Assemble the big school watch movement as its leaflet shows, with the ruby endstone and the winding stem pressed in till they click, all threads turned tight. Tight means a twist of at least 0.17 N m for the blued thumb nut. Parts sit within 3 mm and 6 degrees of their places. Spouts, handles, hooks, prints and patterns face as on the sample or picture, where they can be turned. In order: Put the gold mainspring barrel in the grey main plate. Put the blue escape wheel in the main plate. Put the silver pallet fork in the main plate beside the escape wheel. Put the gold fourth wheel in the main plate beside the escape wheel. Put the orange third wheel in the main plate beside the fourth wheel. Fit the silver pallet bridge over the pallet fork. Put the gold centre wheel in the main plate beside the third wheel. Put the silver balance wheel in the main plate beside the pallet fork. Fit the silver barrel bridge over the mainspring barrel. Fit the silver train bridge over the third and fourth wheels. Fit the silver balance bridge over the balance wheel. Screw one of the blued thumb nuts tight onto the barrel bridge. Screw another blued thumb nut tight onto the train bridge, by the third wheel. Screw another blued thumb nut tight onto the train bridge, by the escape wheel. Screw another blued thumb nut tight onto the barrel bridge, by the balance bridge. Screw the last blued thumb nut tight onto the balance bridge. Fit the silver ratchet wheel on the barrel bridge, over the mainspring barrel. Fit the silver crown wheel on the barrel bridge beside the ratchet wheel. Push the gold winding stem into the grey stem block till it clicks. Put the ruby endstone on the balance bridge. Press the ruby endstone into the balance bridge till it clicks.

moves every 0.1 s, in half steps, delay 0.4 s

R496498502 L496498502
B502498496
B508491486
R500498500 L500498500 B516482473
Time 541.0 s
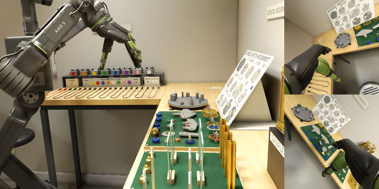C512 R478524468499600500597501523096t515488623i521606624m504606625r487607622l472604602e407525432 L473516573500600500403500477096t515512623i521394624m504394625r487393622l472396602e426472643

B523474460
B529466448
B534460439
B538455432
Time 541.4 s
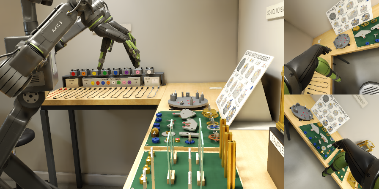C512 R477524464500600499598500521096t515488623i521606624m504606625r487607622l472604602e407525430 L474516570500600500402500480096t515512623i521394624m504394625r487393622l472396602e429472640

B540452428
B540451426
B539451427
B538453430
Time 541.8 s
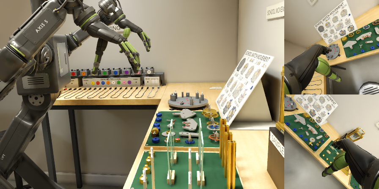C512 R477524434499600500600501504096t515488623i521606624m504606625r487607622l472604602e401525414 L492516538500600500400500497096t515512623i521394624m504394625r487393622l472396602e455472619

B535458436
B530464444
B524471455
B518479467
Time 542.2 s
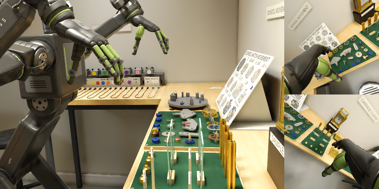C512 R468525394499600500598501482096t515488623i521606624m504606625r487607622l472604602e389525392 L505516493500600501402500519096t515512623i521394624m504394625r487393622l472396602e487472580

B511488481
hold
hold
hold
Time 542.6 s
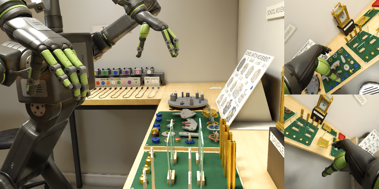C512 R455525367499600501594501466096t515488623i521606624m504606625r487607622l472604602e375525376 L508516457500600501406500535096t515512623i521394624m504394625r487393622l472396602e507472542

hold
hold
hold
hold
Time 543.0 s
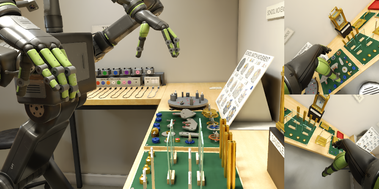C512 R453524366499600500594501465096t515488623i521606624m504606625r487607622l472604602e374525375 L508516457500600500407500536096t515512623i521394624m504394625r487393622l472396602e508472540

hold
hold
hold
hold
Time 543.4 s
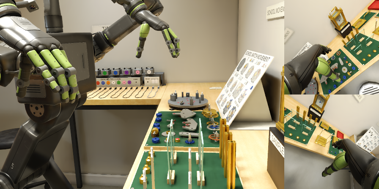C512 R454525365499600501594501465096t515488623i521606624m504606625r487607622l472604602e374525375 L508516455500600501407500536096t515512623i521394624m504394625r487393622l472396602e508472539

Lr500504501
Li501500500m501500500r500524499l501512505
Li502500500m502500500r501558481l504543504
Li502500500r502559455l507563480
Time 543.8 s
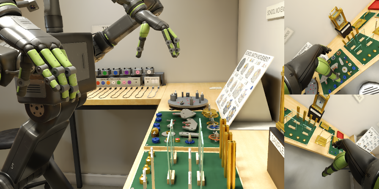C512 R454524366499600500594501465096t515488623i521606624m504606625r487607622l472604602e374525375 L508516456500600500407500536096t515512623i521394624m504394625r487393622l472396602e508472539

Lr503538450l506550456
Lr502511468l503522458
Ll500502476
Ll500499494
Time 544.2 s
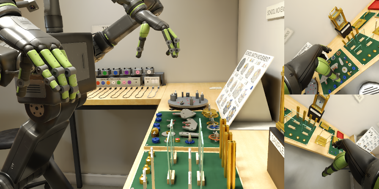C512 R454524366499600500594501465096t515488623i521606624m504606625r487607622l472604602e374525375 L508516456500600500407500536096t515512623i523395624m506394625r488450602l476440605e508472539

L504498508t500492501i501511501m500508500r500499495l500499496
L517498524500502500500t500488501i501515501m500512500
L533498542500504500500t500487501i500513500m500512500
L549500560498506499500t500489500i500504500m500512500
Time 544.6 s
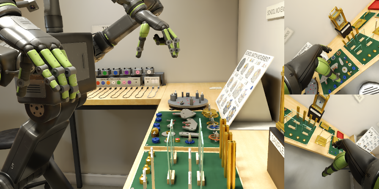C512 R454524366499600500594501465096t515488623i521606624m504606625r487607622l472604602e374525375 L508516456500600500407500536096t515512623i523394624m506394625r490461571l478462562e508472539

L559502573498508499500t500494500i500504500m500505500
L565508581500508500500t500496500m500505500e512530590
L567514583500508500500t500494500i500505500e505534592
L568522581498508499500t500499500i500501500m500501500e502540589
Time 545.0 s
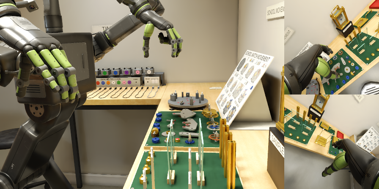C512 R454524366499600500594501465096t515488623i521606624m504606625r487607622l472604602e374525375 L515516463501600500408501538074t515498624i524410625m506408625r490460566l478461560e511475549

L567528580498508499500m500501500e498544586
R499498502 L565534579500508500500
L562546576500508500500
L560554572498508499500
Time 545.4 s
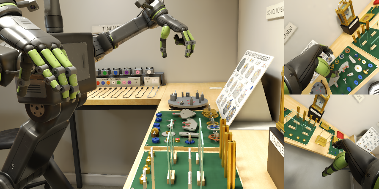C512 R454524366499600500594501465096t515488623i521606624m504606625r487607622l472604602e374525375 L530520481501600500410501544064t515492624i524414625m506412625r490460566l478461560e513483569

L557562569498506499500
L554568564500506497500
L549574560500506497500e481540546
L547578556500506500500e481536539
